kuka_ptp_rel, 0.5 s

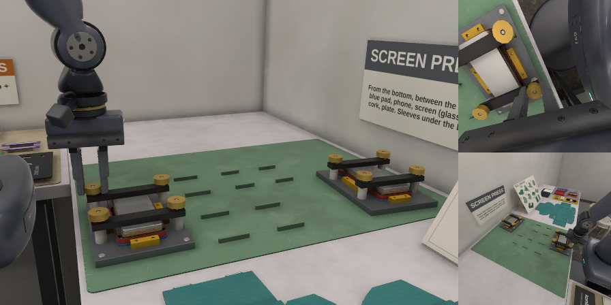R joints -5 22 136 0 22 103, 268 18 60, 0 0 -100, -99 15 0, 25. Torso joints 523. Base. Camera 236 -635 320, 37 88 -31, 92 -38 1

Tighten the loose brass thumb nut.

PTP_REL {A1 0.00, A2 0.04, A3 -0.07, A4 0.10, A5 0.14, A6 -7.39}
GRIP(20.4)
